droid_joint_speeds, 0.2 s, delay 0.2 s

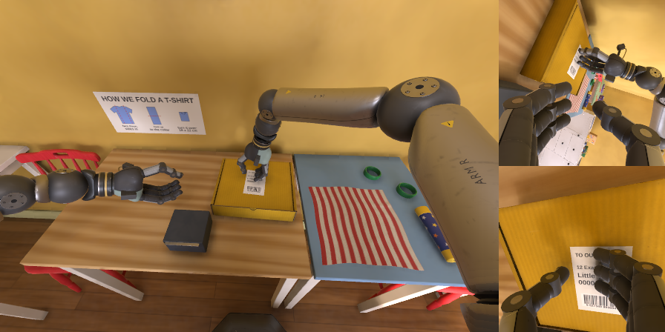R joints 101 8 -117 71 -57 22 -105, 623 12 91, 3 21 -98, -11 -97 -21, 30, tips 0 -25 145, 23 23 146, 0 23 146, -23 23 147. L joints 95 92 -112 125 -18 25 -108, 478 228 204, 40 -82 -40, 27 -31 91, 25, tips 0 23 145, 23 -21 146, 0 -21 147, -23 -21 147. Torso joints 685. Base. Head 2 46. Camera 134 5 633, 69 2 -72, 3 -100 0

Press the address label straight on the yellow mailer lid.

[0.12, 0.06, 0.05, 0.10, -0.08, 0.05, 0.02, 0.61, 0.000, -0.036, 0.000, 0.000, 0.038, -0.004, 0.000, 0.038, -0.004, 0.000, 0.038, 0.001, 0.00, 0.01, 0.00, 0.01, 0.00, 0.00, 0.00, 0.65, 0.000, 0.032, 0.000, 0.000, -0.037, 0.000, 0.000, -0.038, 0.000, 0.000, -0.033, 0.000, 0.000, 0.000, 0.000, 0.00, 0.00, 0.00]
